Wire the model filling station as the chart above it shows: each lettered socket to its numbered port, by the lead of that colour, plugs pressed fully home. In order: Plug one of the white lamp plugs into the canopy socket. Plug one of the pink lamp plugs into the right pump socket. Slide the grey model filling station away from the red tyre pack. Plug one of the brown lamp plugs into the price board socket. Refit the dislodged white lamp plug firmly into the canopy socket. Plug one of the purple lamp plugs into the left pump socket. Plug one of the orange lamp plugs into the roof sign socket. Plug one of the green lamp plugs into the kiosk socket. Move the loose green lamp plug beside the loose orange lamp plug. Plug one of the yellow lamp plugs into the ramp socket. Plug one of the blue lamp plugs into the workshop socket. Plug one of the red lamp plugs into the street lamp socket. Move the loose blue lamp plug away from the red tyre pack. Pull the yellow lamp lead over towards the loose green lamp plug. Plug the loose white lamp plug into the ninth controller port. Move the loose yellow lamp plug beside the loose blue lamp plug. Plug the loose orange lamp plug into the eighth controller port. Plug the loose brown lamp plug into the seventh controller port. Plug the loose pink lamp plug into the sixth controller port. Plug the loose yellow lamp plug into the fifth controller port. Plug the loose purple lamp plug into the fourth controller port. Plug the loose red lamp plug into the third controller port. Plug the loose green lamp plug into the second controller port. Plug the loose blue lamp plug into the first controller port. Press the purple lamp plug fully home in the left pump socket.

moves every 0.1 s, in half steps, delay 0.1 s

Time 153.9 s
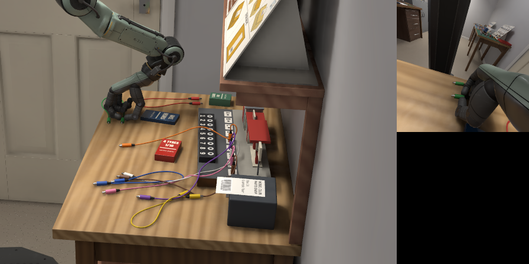C526 R451717710493596473403500524000t522540629i525566631m508552590r486548580e421616692

Rt500502499i500498498m500500499r500500499
Rt500503498i500497497m500500496r500500496
hold
Rt501504498i501496498m500500496r500500496
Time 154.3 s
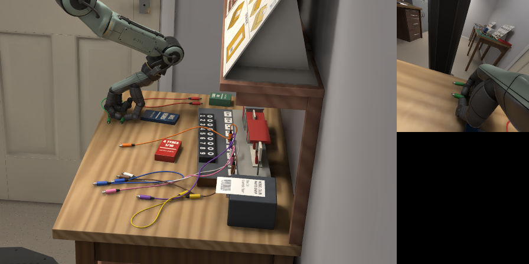C526 R451717710493596473403500524000t522541629i525565631m508552587r486548577e421616692

Rm500500496r500500497
R500498500t500505498i501495498m500500496r500500497
R500492500t500507497i501493496m500500496r500501497
R500484500t500508497m500500496r500501497
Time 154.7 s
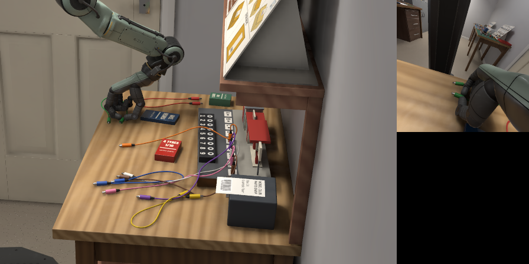C526 R451717710493596473403500524000t523541628i525565631m508552582r486548573e421617692

R508470496502502498500i501492496m500500496r500501497
R520458492504504496500m500500497r500501497
R528456487508510490500m500501497
R534456483510516486500
